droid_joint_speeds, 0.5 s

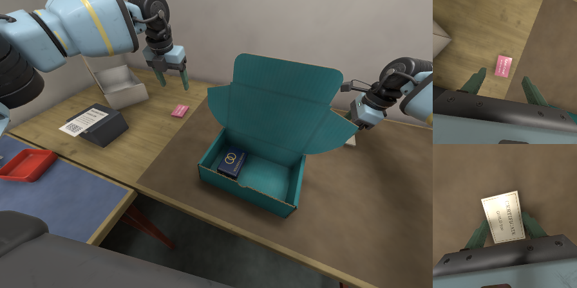R joints 125 30 -97 44 -76 83 -63, 695 -311 16, 3 16 -99, 97 -24 -1, 71. L joints 137 31 -100 60 -82 84 -155, 695 273 123, 19 -2 -98, -6 -100 1, 77. Torso joints 318. Base. Head 13 48. Camera 219 17 396, 65 15 -75, 22 -98 0

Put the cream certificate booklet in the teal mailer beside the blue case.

[0.28, 0.12, 0.07, 0.22, 0.02, 0.33, -0.22, 0.36, 0.00, 0.00, 0.00, 0.00, 0.00, 0.00, 0.00, 0.30, 0.000, 0.000, 0.000, 0.000, 0.00, 0.00]
